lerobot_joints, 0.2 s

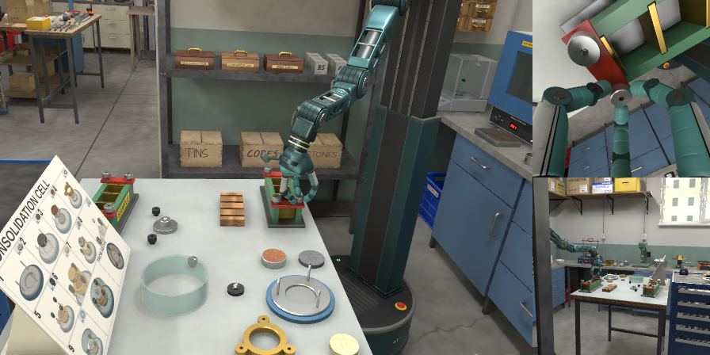R joints -22 40 48 -10 -64 -157, 562 192 933, -24 -1 -97, -97 -4 24, 26, tips 0 -22 152, 18 11 153, -18 10 153. Torso joints 824. Base. Camera 1358 1082 1538, -55 -72 -42, -81 58 7
{"j1.pos": -22.3, "j2.pos": 40.1, "j3.pos": 47.6, "j4.pos": -9.8, "j5.pos": -63.5, "j6.pos": -157.5, "grip.pos": 18, "thumb_x.pos": 0.0, "thumb_y.pos": -22.3, "thumb_z.pos": 152.2, "index_x.pos": 18.3, "index_y.pos": 10.5, "index_z.pos": 152.6, "middle_x.pos": -18.1, "middle_y.pos": 10.4, "middle_z.pos": 152.8, "t1.pos": 823.6, "forward.pos": 0.0, "left.pos": 0.0, "turn_left.pos": 0.0}

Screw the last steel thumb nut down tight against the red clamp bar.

{"j1.pos": -22.1, "j2.pos": 39.7, "j3.pos": 48.4, "j4.pos": -9.2, "j5.pos": -63.7, "j6.pos": -158.5, "grip.pos": 14, "thumb_x.pos": 0.0, "thumb_y.pos": -21.3, "thumb_z.pos": 151.2, "index_x.pos": 15.3, "index_y.pos": 8.5, "index_z.pos": 150.6, "middle_x.pos": -15.1, "middle_y.pos": 8.4, "middle_z.pos": 150.8, "t1.pos": 823.6, "forward.pos": 0.0, "left.pos": 0.0, "turn_left.pos": 0.0}
